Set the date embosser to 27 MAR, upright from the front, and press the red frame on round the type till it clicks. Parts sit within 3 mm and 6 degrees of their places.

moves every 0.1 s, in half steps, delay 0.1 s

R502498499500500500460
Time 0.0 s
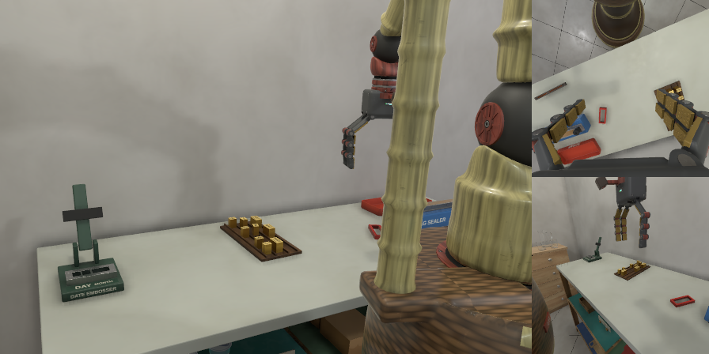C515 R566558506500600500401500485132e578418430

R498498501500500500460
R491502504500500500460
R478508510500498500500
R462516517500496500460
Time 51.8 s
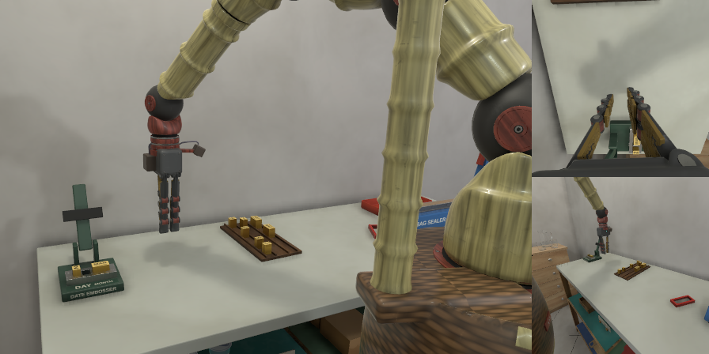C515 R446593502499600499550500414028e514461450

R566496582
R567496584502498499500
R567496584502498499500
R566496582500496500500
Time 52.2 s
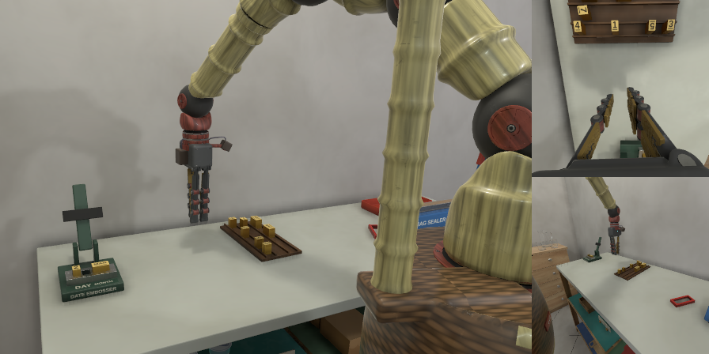C515 R463593523499600500553500415028e521463460

R566496582
R566496582502498499500
R566498580502498499500
R562502578502498499500
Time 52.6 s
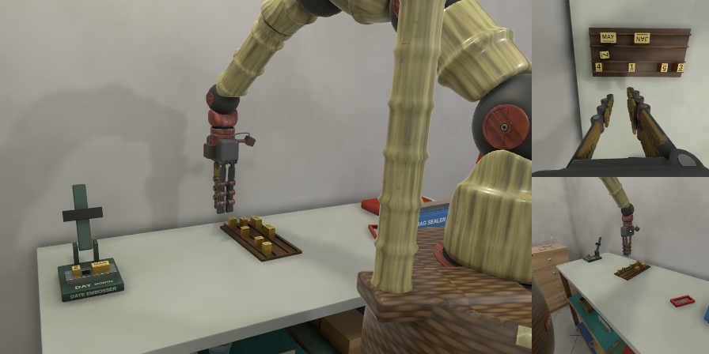C515 R475594540500600499554500416028e529467470

R554510568502498499500
R542520551
R524526529
R509524507
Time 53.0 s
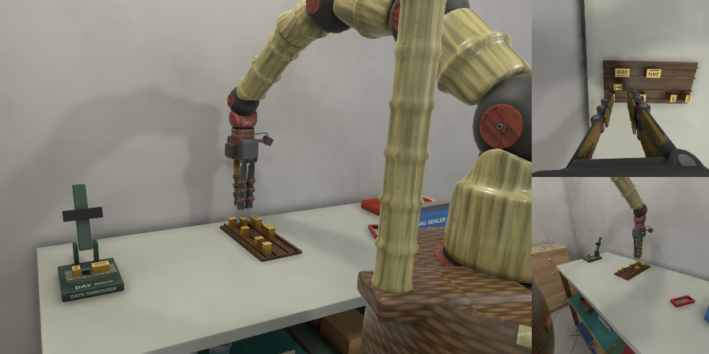C515 R486598554500600499555499417028e533474477

R504514498
R503504497
hold
hold
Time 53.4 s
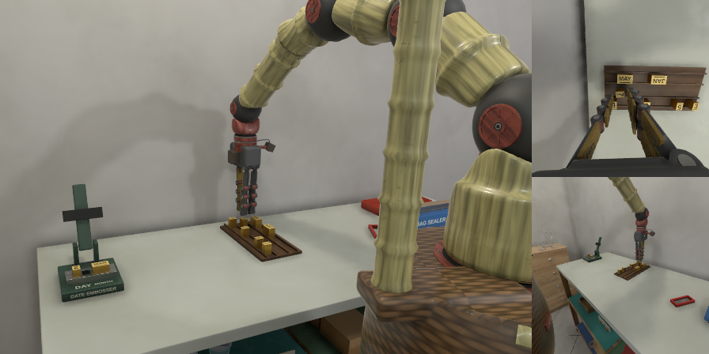C515 R486601554500600500555500417028e532475477

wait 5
R501496497
hold
R501496497
hold
hold
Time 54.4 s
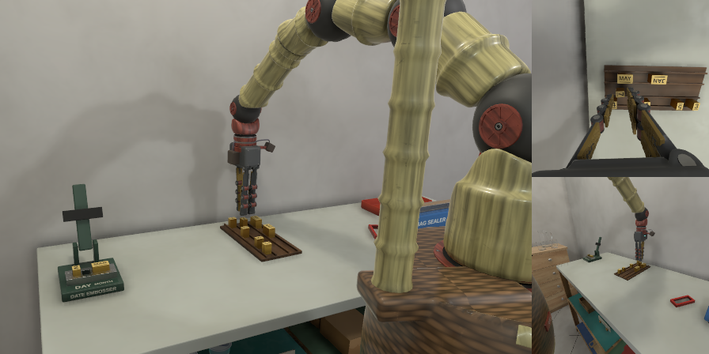C515 R486601554500600500555500417028e532476477

R500504496500498500500
R498512496500496500500
R498520496500496500500
R501522497
R503522497
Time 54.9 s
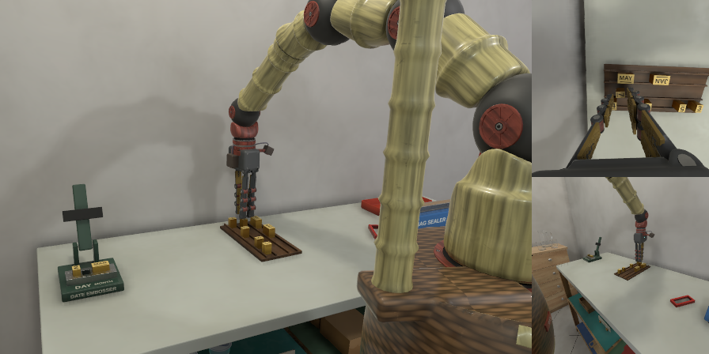C515 R485605554500600500557500418028e531479478

R504518498
R502508499
hold
hold
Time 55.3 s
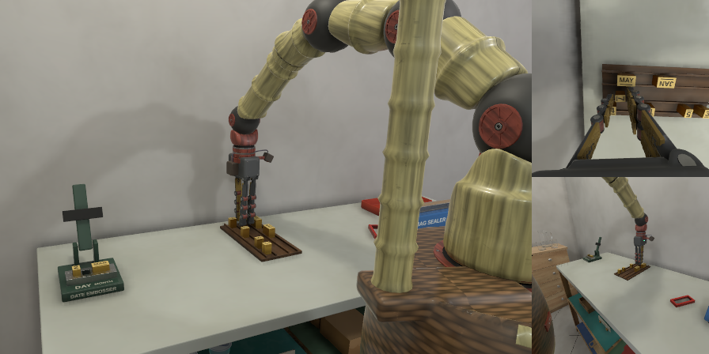C515 R485609554500600500557500418028e531481478

R503496497501500502484
hold
R504496498500500500500
hold
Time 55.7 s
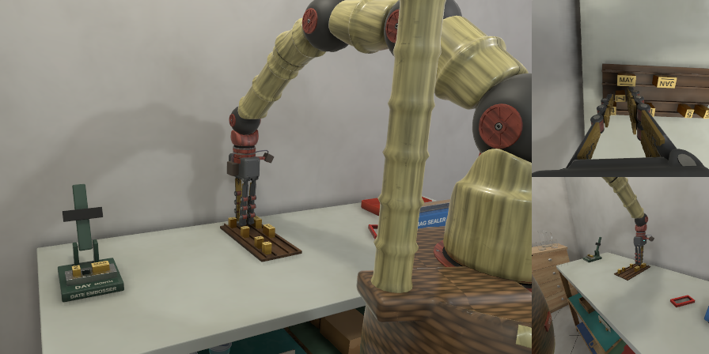C515 R485609554500600500557500418028e531480478

hold
R501494497
hold
hold
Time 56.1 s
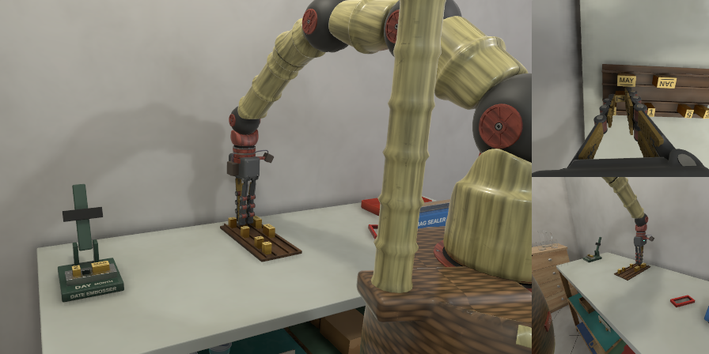C515 R485608554500600500557500418019e531480478

R504496498500500500490
hold
hold
hold
